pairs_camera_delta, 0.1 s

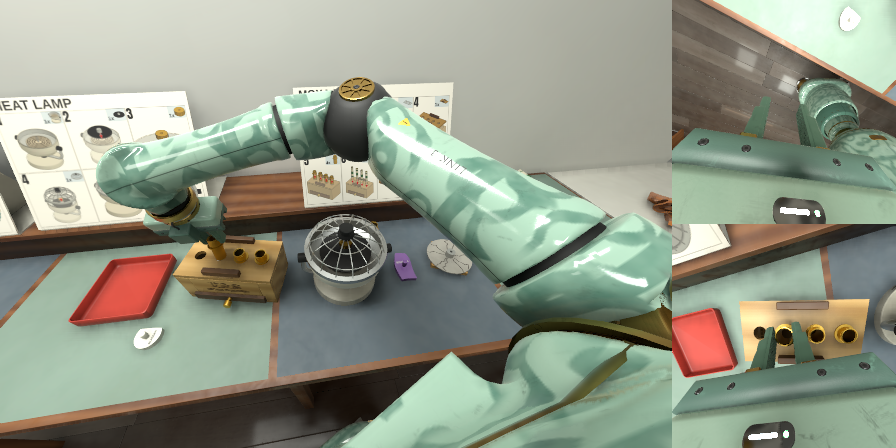R -263 29 478, -4 45 89, 99 -9 9, 22. L -462 193 154, -1 72 70, 94 -23 25, 38. Base. Head -32 45. Camera 506, 0 -71 -70

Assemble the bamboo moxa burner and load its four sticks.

R: position x=+1 y=+6 z=-2 rotation rx=+6.5 ry=-0.7 rz=+0.7 grip=-10 | L: position x=+0 y=+0 z=+0 | base forward=+0 left=+0 turn_left=+0.0 | head pan=+0.1 tilt=+0.0
